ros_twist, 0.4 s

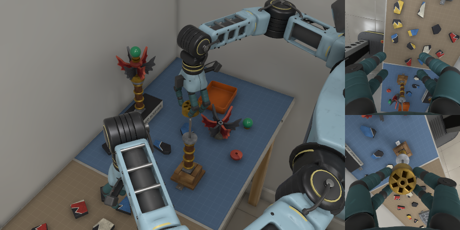R 463 -55 330, 0 0 -100, -86 51 0, 35, tips 19 -26 130, 19 26 131, -19 26 130, -19 -26 130. L 403 330 370, 0 0 -100, 99 15 0, 56, tips 18 36 131, 19 -36 131, -19 -36 131, -19 36 131. Base. Camera 75 723 1107, 37 -63 -68, -87 -50 0

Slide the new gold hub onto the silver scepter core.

right_twist: {linear: {x: 0.000, y: -0.001, z: -0.107}, angular: {x: 0.00, y: 0.00, z: 0.00}}
right_gripper: {position: 0.032}
right_thumb: {thumb_x: 0.000, thumb_y: 0.000, thumb_z: 0.000}
right_index: {index_x: 0.000, index_y: 0.000, index_z: 0.000}
right_middle: {middle_x: 0.000, middle_y: 0.000, middle_z: 0.000}
right_ring: {ring_x: 0.000, ring_y: 0.000, ring_z: 0.000}
left_twist: {linear: {x: 0.000, y: 0.001, z: 0.000}, angular: {x: 0.00, y: 0.00, z: 0.00}}
left_gripper: {position: 0.056}
left_thumb: {thumb_x: 0.000, thumb_y: 0.000, thumb_z: 0.000}
left_index: {index_x: 0.000, index_y: 0.000, index_z: 0.000}
left_middle: {middle_x: 0.000, middle_y: 0.000, middle_z: 0.000}
left_ring: {ring_x: 0.000, ring_y: 0.000, ring_z: 0.000}
cmd_vel: {linear: {x: 0.000, y: 0.000}, angular: {z: 0.000}}
